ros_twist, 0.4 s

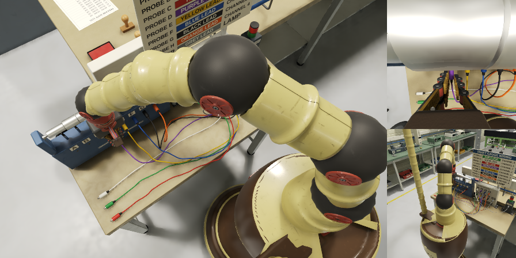R 566 350 125, 6 0 -100, 2 -100 0, 12. Camera 146 345 986, 32 -25 -92, -58 -81 2

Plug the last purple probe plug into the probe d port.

twist: {linear: {x: 0.027, y: -0.001, z: -0.001}, angular: {x: 0.00, y: 0.00, z: 0.00}}
gripper: {position: 0.000}
